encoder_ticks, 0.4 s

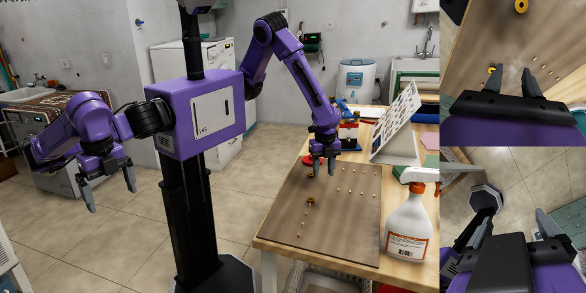R joints 114 118 96 132 -5 -163 90, 258 -460 270, 0 0 -100, 0 -100 0, 94. L joints 147 -14 0 117 32 -37 -44, 444 206 101, 0 1 -100, 66 75 0, 41. Torso joints 803. Base. Camera 908 -674 661, -68 60 -42, 69 72 -9
3348,3388,3142,3554,1987,189,3077,94,3725,1885,2049,3377,2411,1627,1552,41,803,0,0,2048

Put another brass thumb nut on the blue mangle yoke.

3347,3388,3143,3555,1988,189,3078,94,3652,1863,2159,3324,2299,1688,1750,41,803,0,0,2048
